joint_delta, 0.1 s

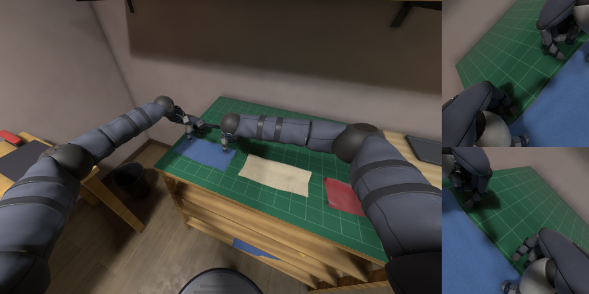R joints 84 18 -96 85 50 -72 84, 622 -18 816, -2 6 -100, 99 -12 -3, 21, tips 15 21 124, 15 71 126, 7 44 74, -10 40 66, -21 40 59. L joints 75 28 -75 63 84 -56 -11, 685 120 815, -6 -1 -100, -73 68 3, 21, tips 15 -22 124, 15 -72 125, 6 -44 74, -10 -40 66, -21 -39 59. Torso joints 592. Base. Head 0 45. Camera 131 0 1305, 71 0 -71, 0 -100 0

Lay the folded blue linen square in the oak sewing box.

R499499499498501501499499t500500500i499500499m499500499r500500500l500500499 L499499499498500500499501t500500500i500500500m500500500r499500499l500500500 B500500500 E501500
